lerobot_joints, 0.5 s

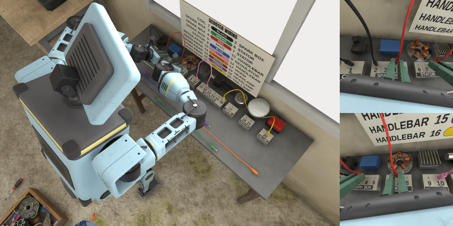R joints 97 8 -100 86 25 -67 86, 602 53 71, 75 14 -65, 20 -98 1, 10. L joints 102 41 -106 106 23 -53 83, 603 166 70, 75 -14 -65, -20 -98 -1, 10. Torso joints 450. Base. Camera 80 -540 1189, 23 35 -91, 70 -71 -10
{"right_j1.pos": 96.9, "right_j2.pos": 7.8, "right_j3.pos": -99.6, "right_j4.pos": 86.2, "right_j5.pos": 24.8, "right_j6.pos": -67.1, "right_j7.pos": 86.1, "right_grip.pos": 9, "left_j1.pos": 102.1, "left_j2.pos": 41.4, "left_j3.pos": -106.3, "left_j4.pos": 106.1, "left_j5.pos": 23.3, "left_j6.pos": -52.9, "left_j7.pos": 83.4, "left_grip.pos": 9, "t1.pos": 449.5, "forward.pos": 0.0, "left.pos": 0.0, "turn_left.pos": 0.0}

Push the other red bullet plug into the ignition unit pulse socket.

{"right_j1.pos": 95.5, "right_j2.pos": 7.5, "right_j3.pos": -100.0, "right_j4.pos": 85.1, "right_j5.pos": 23.4, "right_j6.pos": -66.3, "right_j7.pos": 86.5, "right_grip.pos": 0, "left_j1.pos": 100.5, "left_j2.pos": 41.0, "left_j3.pos": -106.2, "left_j4.pos": 104.9, "left_j5.pos": 21.6, "left_j6.pos": -52.3, "left_j7.pos": 83.9, "left_grip.pos": 0, "t1.pos": 449.5, "forward.pos": 0.0, "left.pos": -0.2, "turn_left.pos": 0.0}
